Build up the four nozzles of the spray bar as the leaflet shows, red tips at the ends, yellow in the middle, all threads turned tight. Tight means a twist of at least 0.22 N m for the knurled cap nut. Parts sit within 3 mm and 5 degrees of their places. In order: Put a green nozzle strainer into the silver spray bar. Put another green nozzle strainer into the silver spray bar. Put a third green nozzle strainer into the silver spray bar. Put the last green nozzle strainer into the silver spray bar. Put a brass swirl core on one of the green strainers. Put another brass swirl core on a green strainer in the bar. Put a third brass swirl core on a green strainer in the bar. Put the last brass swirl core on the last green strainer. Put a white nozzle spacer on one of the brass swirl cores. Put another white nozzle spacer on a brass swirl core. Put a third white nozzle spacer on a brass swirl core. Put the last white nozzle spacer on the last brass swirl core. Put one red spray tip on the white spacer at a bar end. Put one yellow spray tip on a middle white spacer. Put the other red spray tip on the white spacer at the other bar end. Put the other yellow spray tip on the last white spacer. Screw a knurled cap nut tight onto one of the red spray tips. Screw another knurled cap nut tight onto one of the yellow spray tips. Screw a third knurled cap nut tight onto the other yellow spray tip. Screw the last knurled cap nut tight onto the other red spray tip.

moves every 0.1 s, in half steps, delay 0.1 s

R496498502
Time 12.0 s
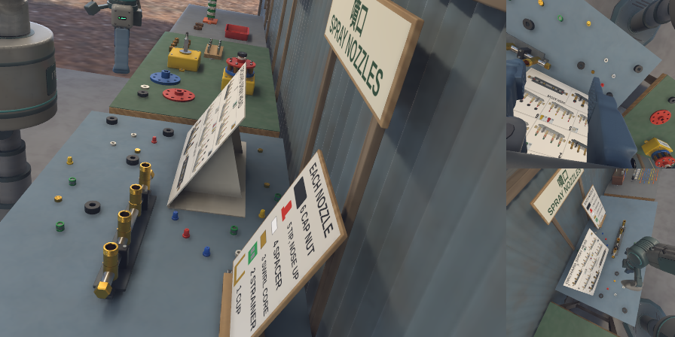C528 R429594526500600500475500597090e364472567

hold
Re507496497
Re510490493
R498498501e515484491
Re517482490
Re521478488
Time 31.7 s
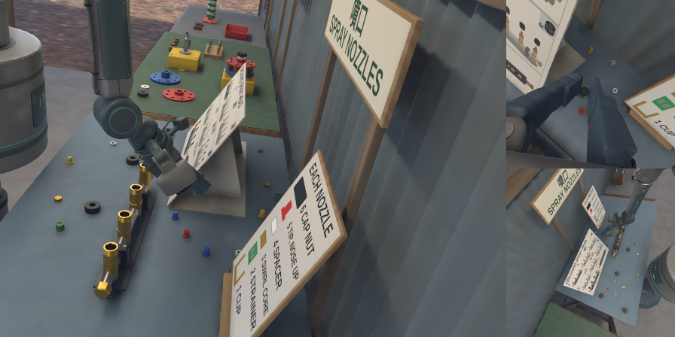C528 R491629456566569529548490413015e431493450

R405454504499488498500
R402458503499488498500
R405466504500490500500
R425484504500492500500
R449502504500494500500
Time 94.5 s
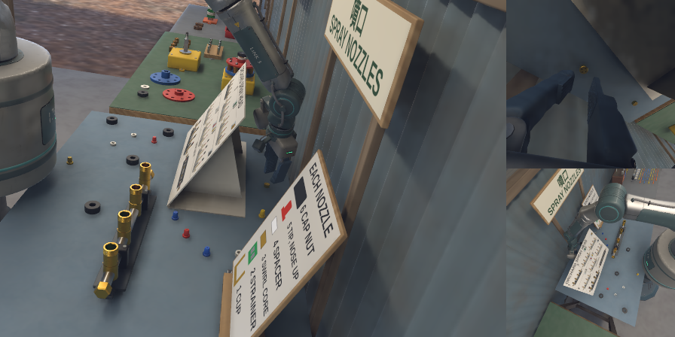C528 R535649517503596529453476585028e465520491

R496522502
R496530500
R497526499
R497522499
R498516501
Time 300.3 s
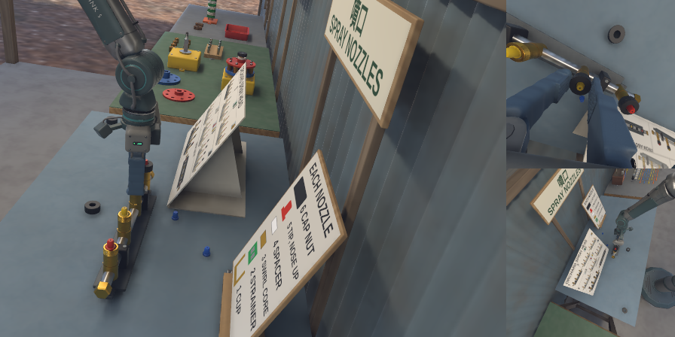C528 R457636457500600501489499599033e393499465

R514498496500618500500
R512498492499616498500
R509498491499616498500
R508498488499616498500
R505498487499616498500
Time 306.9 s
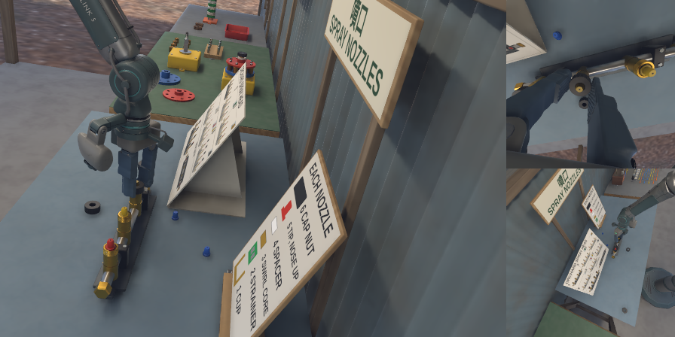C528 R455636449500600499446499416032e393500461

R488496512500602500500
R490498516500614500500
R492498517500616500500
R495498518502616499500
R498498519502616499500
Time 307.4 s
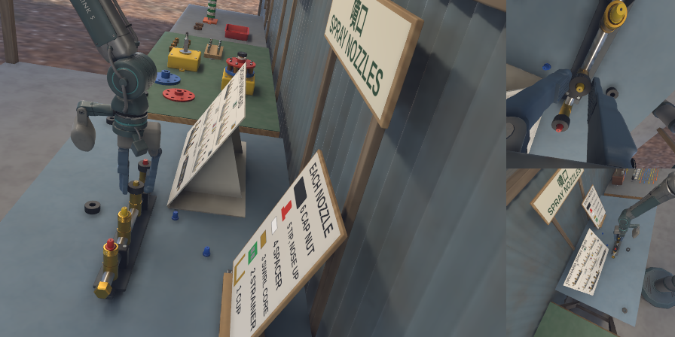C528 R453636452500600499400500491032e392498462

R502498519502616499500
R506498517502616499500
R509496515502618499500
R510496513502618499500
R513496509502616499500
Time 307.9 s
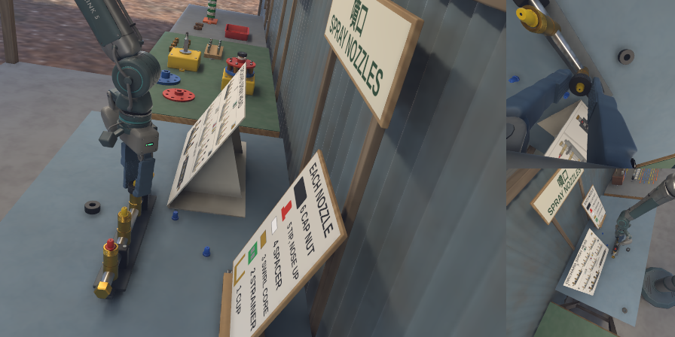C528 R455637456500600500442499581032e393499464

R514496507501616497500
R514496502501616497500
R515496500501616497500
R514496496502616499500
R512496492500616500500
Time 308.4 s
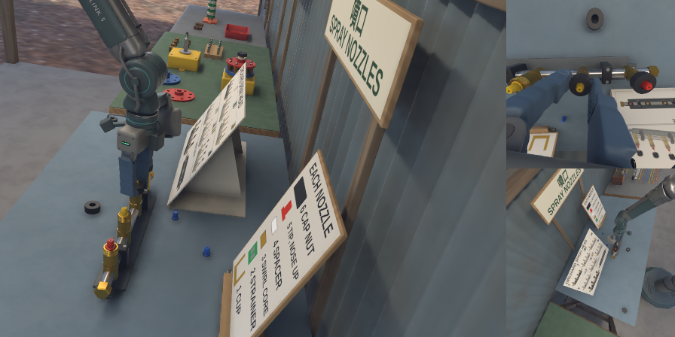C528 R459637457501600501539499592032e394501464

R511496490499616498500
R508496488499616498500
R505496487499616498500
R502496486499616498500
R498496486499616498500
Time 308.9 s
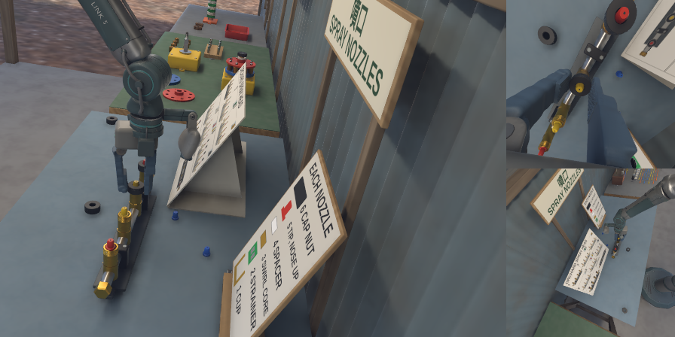C528 R461637454502600501599498514032e394503463

R495496485500616500500
R491496486500616500500
R488496488500616500500
R487496491498616501500
R483496492498614501500
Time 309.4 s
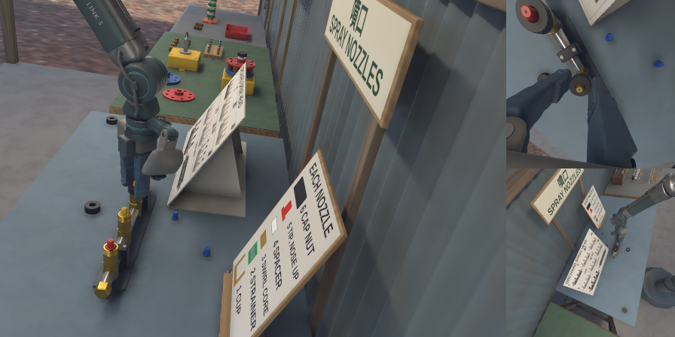C528 R460637450502600500563498423032e394502461

R485496496500594500500
R488496499500570500500
R492496502500538500500
hold
hold
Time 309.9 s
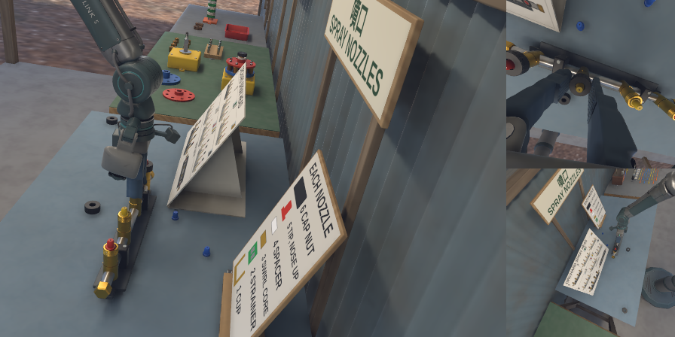C528 R457637449501600499506499400032e393501460

hold
hold
R498496501500500500512
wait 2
R497496503
R497496503500498500500
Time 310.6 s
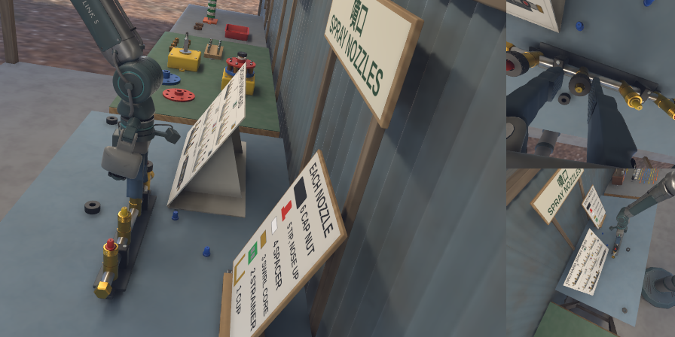C528 R458637449501600499506499400044e393501460

R500498500500486500500
R504496498500468500500
R507496501500432500500
R511496506500400500500
R514498511498384501500
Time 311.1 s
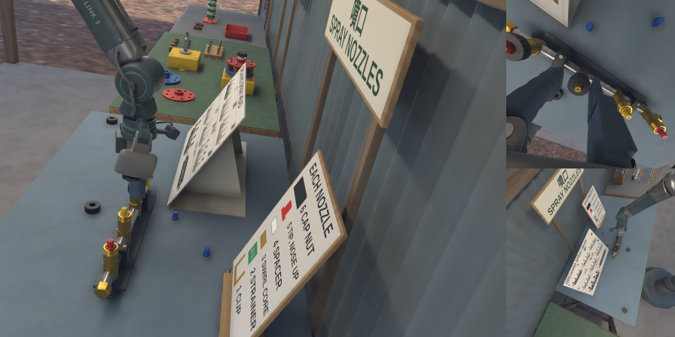C528 R459636449501600499539499408044e393502460

R511498515499382498500
R508498518499382498500
R502498519500380500500
R501498522500380500500
R497496521500382500500
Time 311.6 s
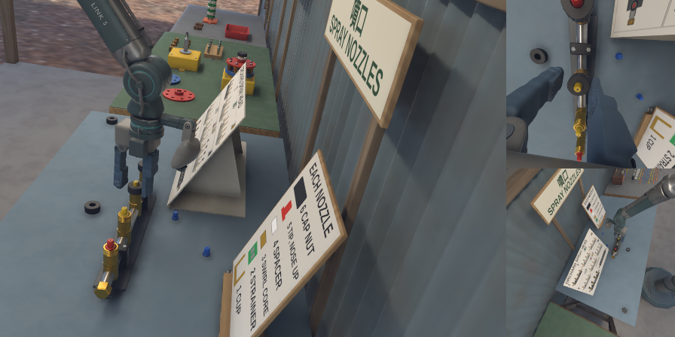C528 R462637453502600500599498488044e394503462

R492496521500382500500
R487496519500380500500
R485498516500380500500
R484496512500386500500
R485498505500414500500
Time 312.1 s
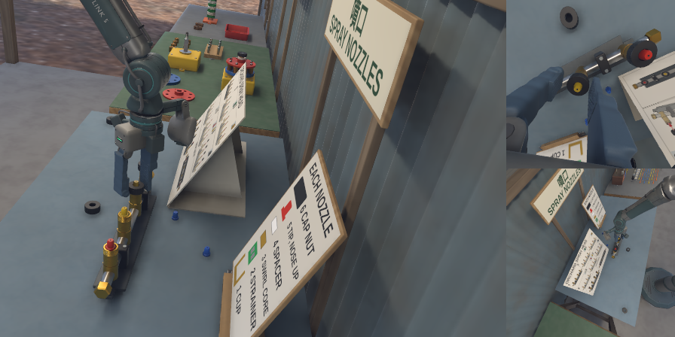C528 R460637457501600501560499580044e394502465

R487496500500446500476
R492496497500476500500
hold
hold
R498498501500504500500
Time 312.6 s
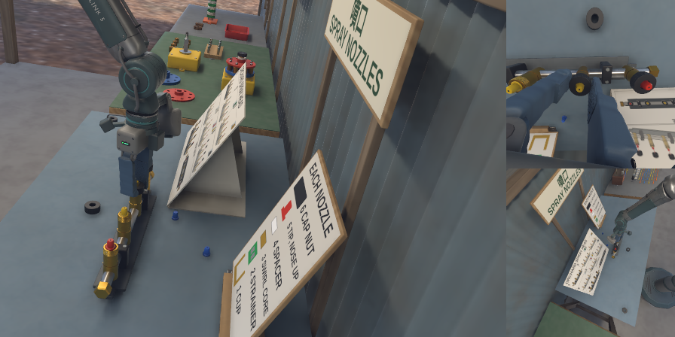C528 R458637457501600501530499596032e394501464

R500498500500522500500
R504498498500546500500
R507498497500576500500
R508498494500598500500
R508498490500610500500
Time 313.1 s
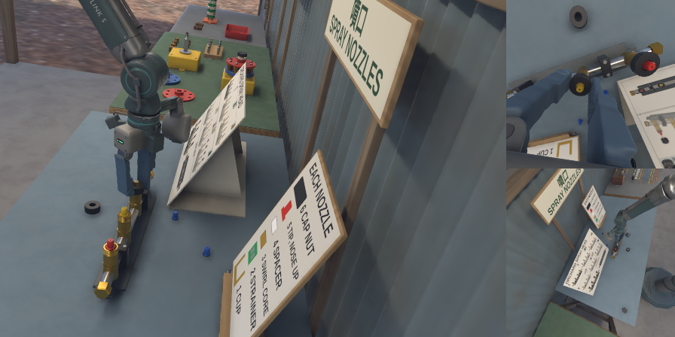C528 R460637456501600501564498577032e394501464

R506498489500612500500
R503498488500612500500
R500498487500612500500
R498498486498612501500
R493498485498612501500
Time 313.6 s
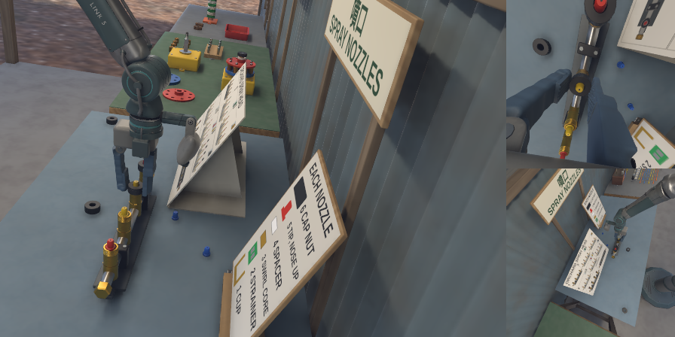C528 R461637453502600501599498489032e394503462

R490498487498612501500
R488498488500614500500
R485498492500614500500
R484498494500612500500
R486496498500592500500
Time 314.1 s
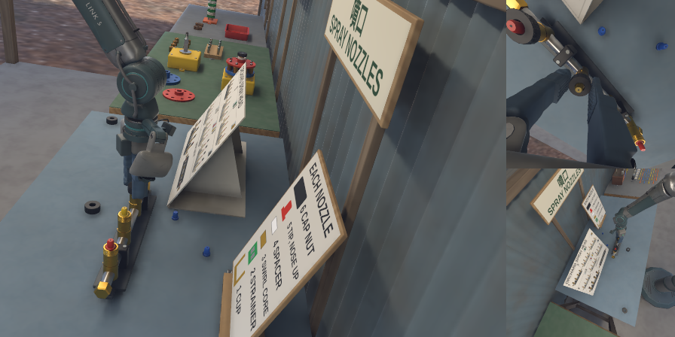C528 R459637449502600499546498411033e394502461

R487496500500568500500
R492494502500540500500
hold
R499494503
hold
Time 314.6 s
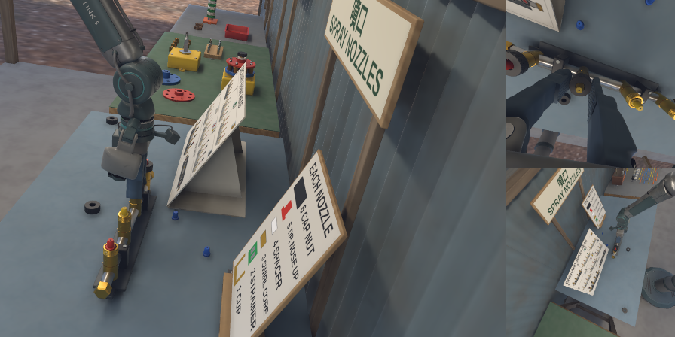C528 R457637449501600499506499400032e393501460

hold
hold
hold
hold
hold
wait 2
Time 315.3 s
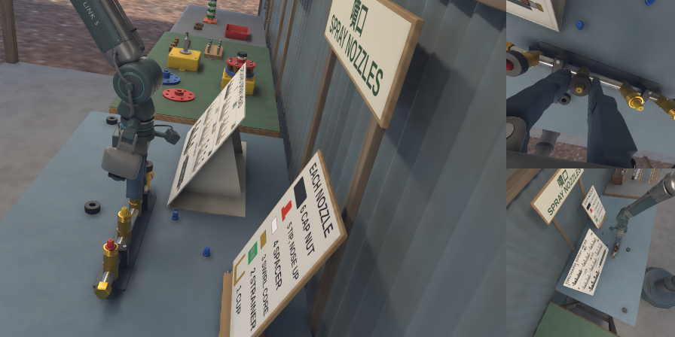C528 R457637449501600499506499400032e393501460

hold
hold
R499494503500500500512
hold
hold
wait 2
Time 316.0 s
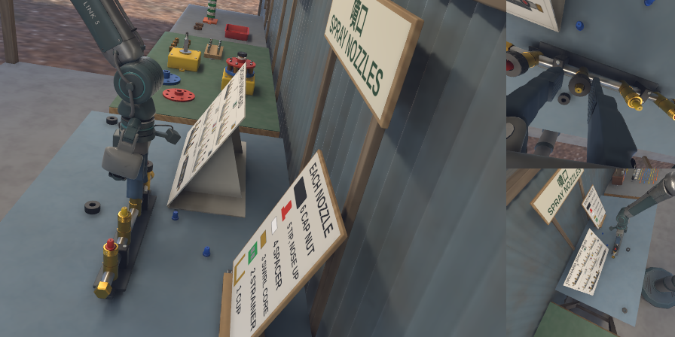C528 R458637449501600499506499400044e393501460

hold
R498492501500490500500
R502482499500466500500
R507468501500438500500
R509460505500416500500
R500464515500404500500
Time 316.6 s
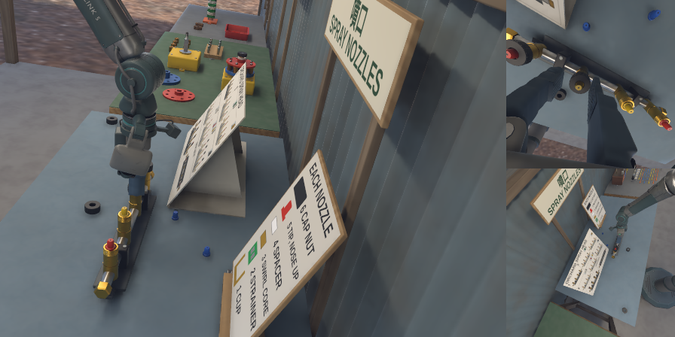C528 R459634449501600499528499404044e393500461

R480476529500400500500
R469490534500404500500
R476500520500416500500
R490506507500436500500
R496512500500466500500
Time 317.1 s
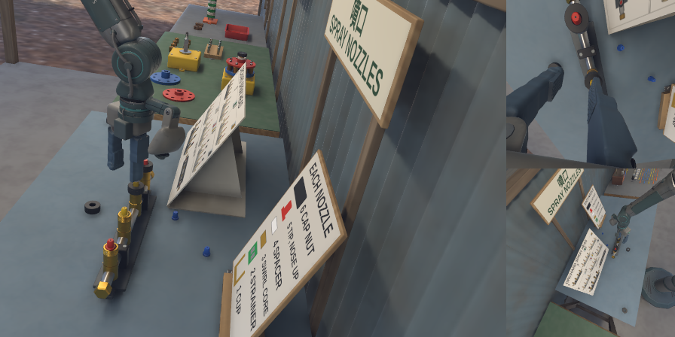C528 R456629454502600499590498455044e390494463

R498510501
R496508502
R498508501
R499508498
R501508497
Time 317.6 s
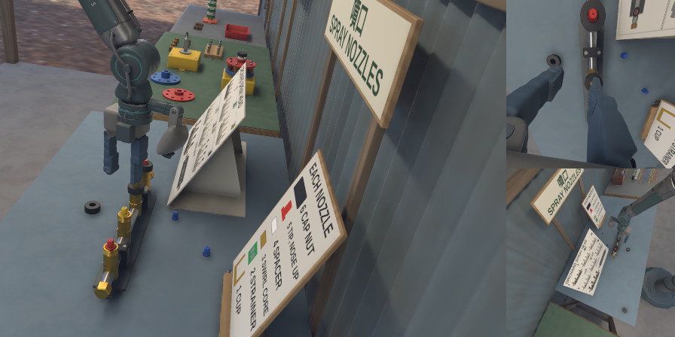C528 R456630454502600499595498470044e391495463

R501508497
R503508497
hold
R502504499
R500496500
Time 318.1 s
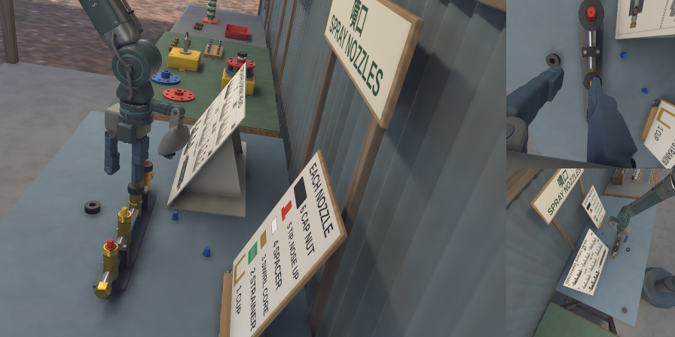C528 R456630453502600500595498470044e391496463

R504490498
R514490496
R522492496499488498500
R525500502500458500500
R521506508500428500500
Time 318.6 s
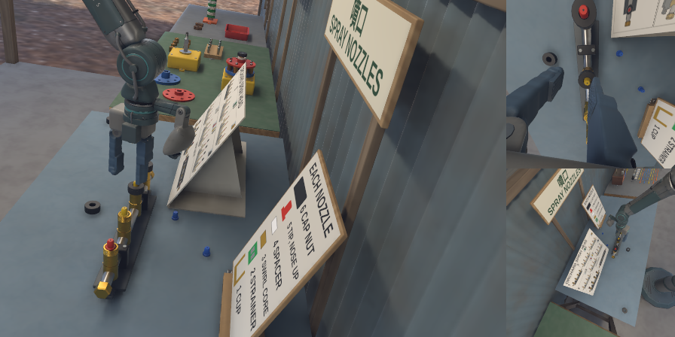C528 R459629452502600499596498472044e392496463

R509516515500404500500
R497522521499390498500
R488526521499384498500
R483522517500388500500
R481514507500402500500
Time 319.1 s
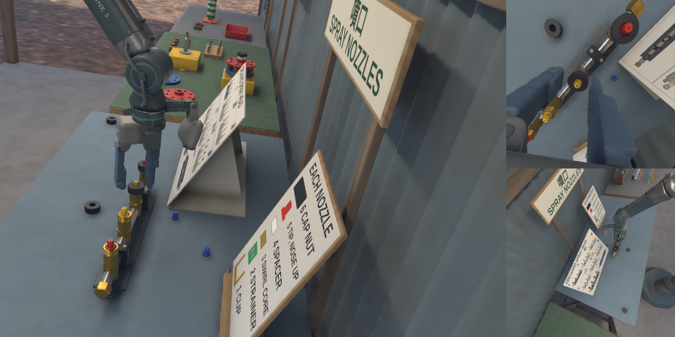C528 R462634456502600500585498552044e394501464

R483506501500424500476
R489500501502460499500
hold
R498498501500500500500
hold
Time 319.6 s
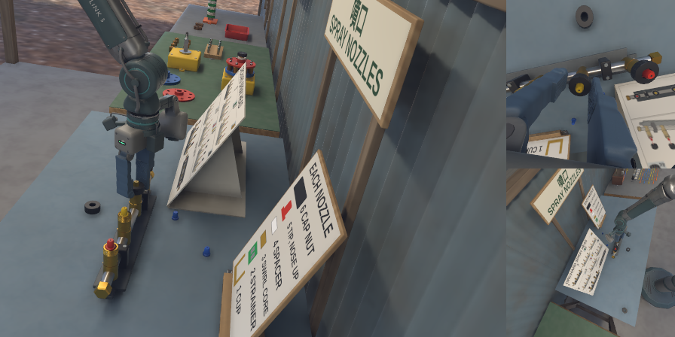C528 R459637457502600501546498589033e394501464

hold
R498496501500508500500
R502496499500530500500
R505496496500560500500
R507496492500592500500
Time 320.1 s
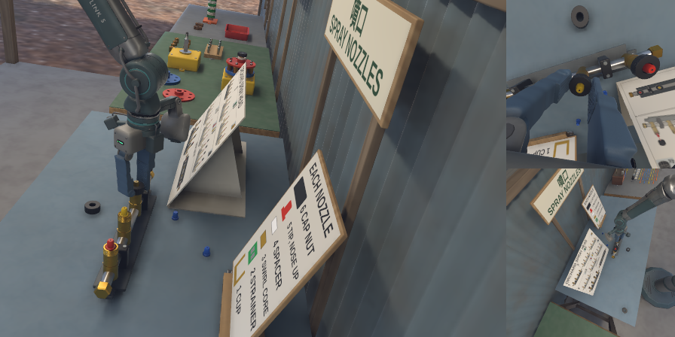C528 R459637456501600501558498581032e394501464

R508496490500612500500
R507496486498622501500
R501496484498622501500
R499496483498622501500
R495496485498622501500
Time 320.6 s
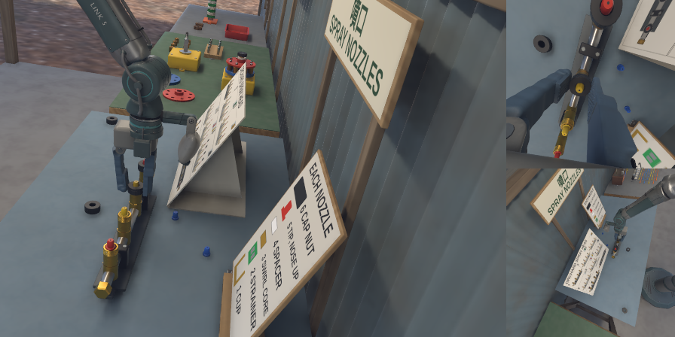C528 R461637453502600501600498495032e394503463

R491496485498624501500
R487496486500624500500
R484496490500624500500
R483496492500614500500
R485496496499592503500
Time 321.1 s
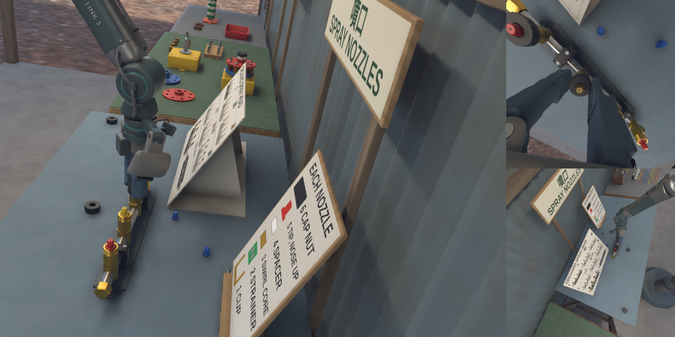C528 R459637449502600499542498409032e394502461

R488496499501562502500
R492496502500532500500
hold
hold
hold
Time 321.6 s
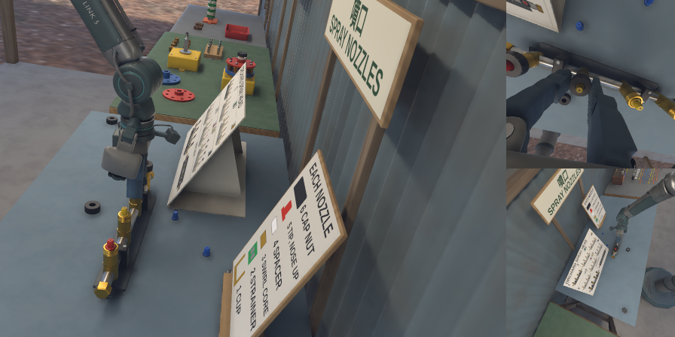C528 R458637449501600499506499400032e393501460

hold
R496496502500500500512
hold
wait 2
R499496503500494500500
R502496499500482500500
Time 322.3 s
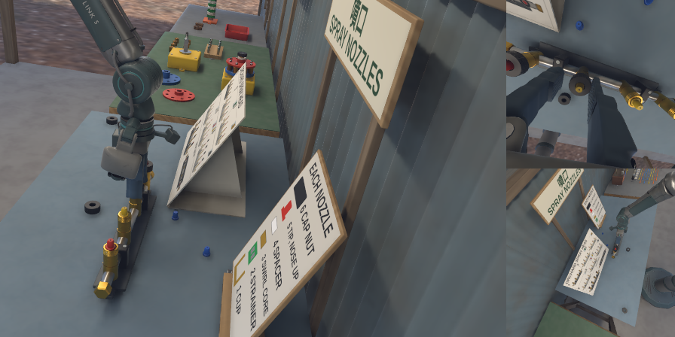C528 R457637449501600499506499400044e393501460

R506496499500458500500
R510498502500422500500
R512498508500396500500
R512498512500384500500
R512496516499382498500
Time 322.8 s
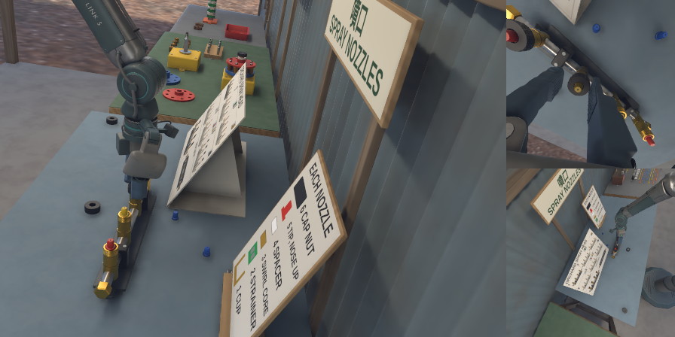C528 R460637449501600499552499415044e394502461

R508496518499382498500
R502496519500382500500
R498498521500382500500
R497498521500382500500
R492498521500382500500
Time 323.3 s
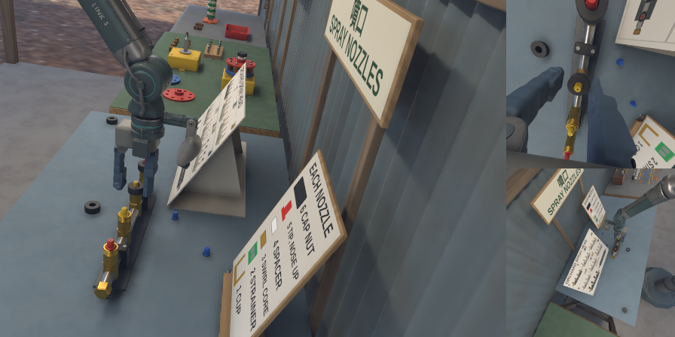C528 R462637453502600500600498503044e394503463

R487496519500382500500
R483496515502382499500
R481496511502382499500
R479498507500382500500
R480496505500382500500
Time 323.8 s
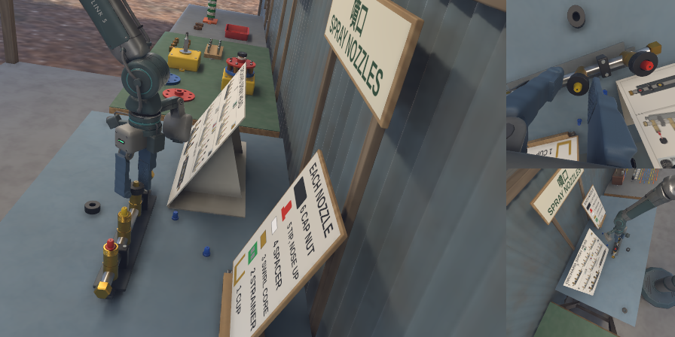C528 R459637457501600501548498588044e394501465

R478496501500380500500
R479496497500382500500
R480498494500382500500
R481498491500382500500
R485498487500382500500
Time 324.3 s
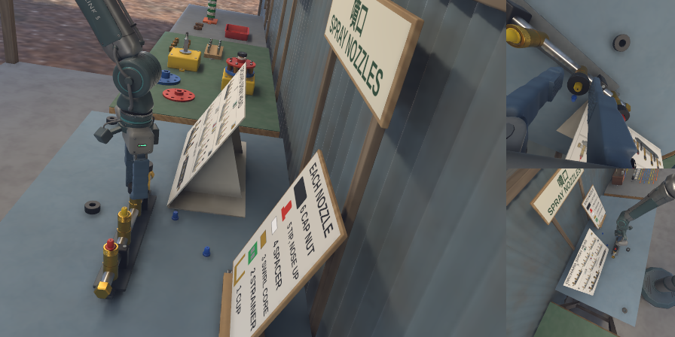C528 R455637457500600501448499585044e393499464

R489496485500394500500
R495496489498424501500
R499498494497456499476
R501498497499480498500
hold
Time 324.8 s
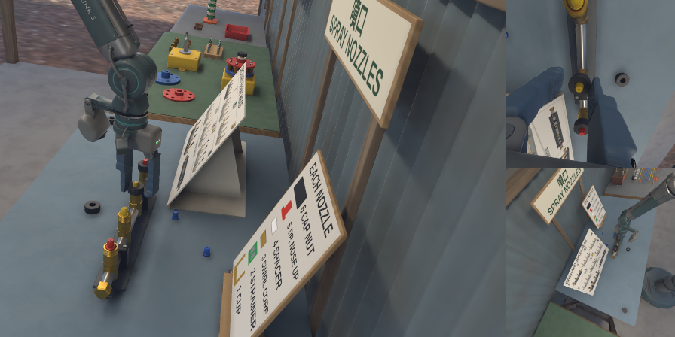C528 R453637454500600500403500524044e392498463

hold
hold
hold
R497496503500510500500
R498496505500530500500
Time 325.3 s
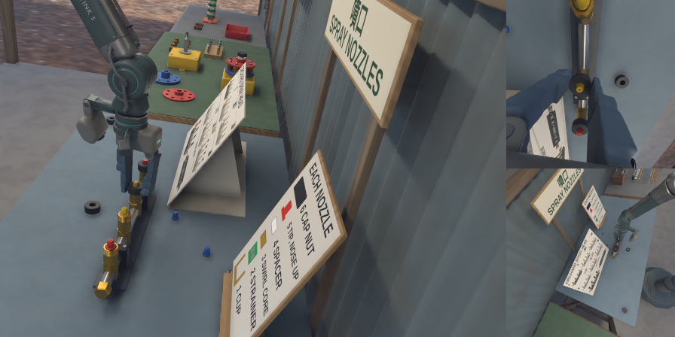C528 R453637454500600500402500522032e393499463

R500496509500556500500
R503496512500586500500
R506496513500606500500
R509496514500612500500
R511496510502614499500
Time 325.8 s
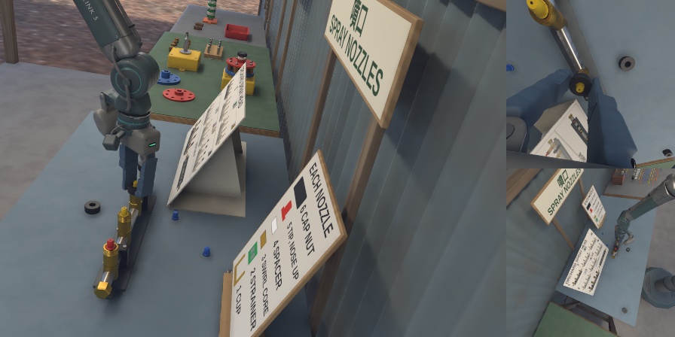C528 R454637456500600501429499570032e393499464

R512496508502614499500
R513496505501616497500
R513496500499616498500
R513496499500616500500
R511496495500614500500
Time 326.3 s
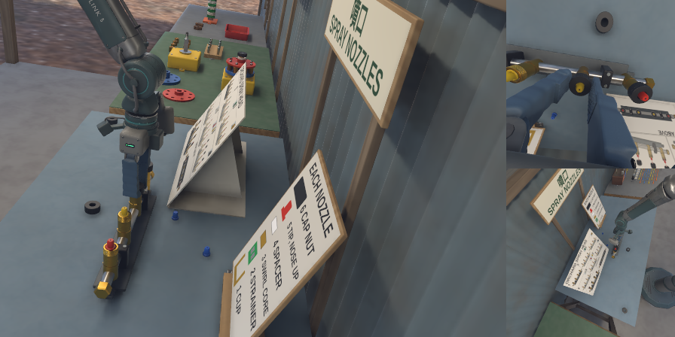C528 R458637457501600501521499598032e394501464

R510496493499614498500
R508496490499616498500
R506496489499616498500
R502496486500616500500
R500496487500616500500
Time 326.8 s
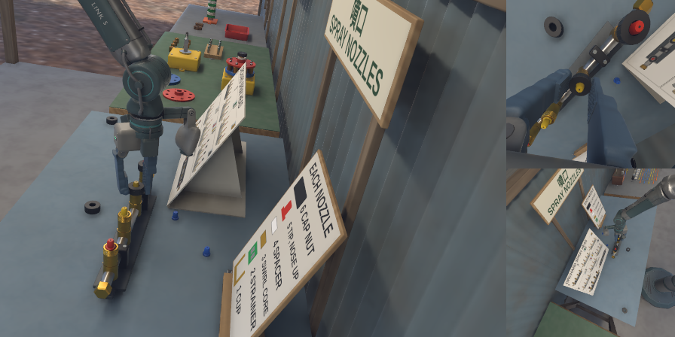C528 R461637454502600501594498535032e394503463

R496496486500616500500
R491496486500616500500
R490494487499614498500
R486496489500616500500
R483494492500616500500
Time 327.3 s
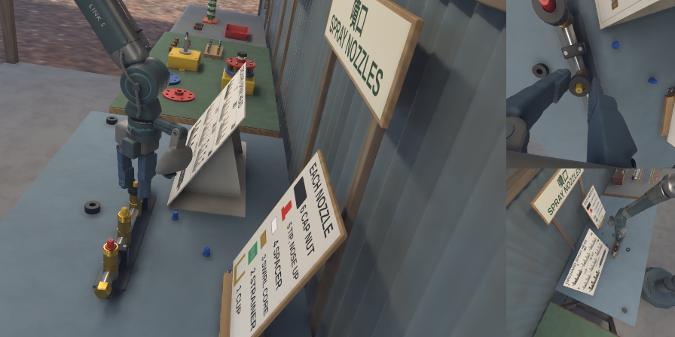C528 R461637451502600500580498440033e394503461

R482496495501610502500
R484494499500588500500
R489492501500560500500
R495494503498532501500
hold
